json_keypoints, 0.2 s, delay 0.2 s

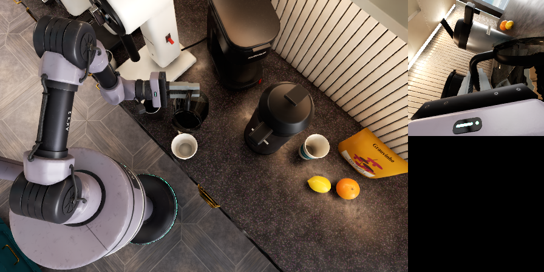R 512 13 218, 73 -69 -3, -38 -37 -85, 16. Camera 262 -277 1083, 18 18 -97, 71 -70 0
{"arm": {"points": [424.9, 95.2, 222.2, 519.1, 19.6, 233.8, 505.1, 6.2, 202.9]}}

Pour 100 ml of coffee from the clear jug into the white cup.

{"arm": {"points": [419.2, 90.8, 225.0, 510.0, 12.0, 231.0, 503.0, 5.1, 213.6]}}
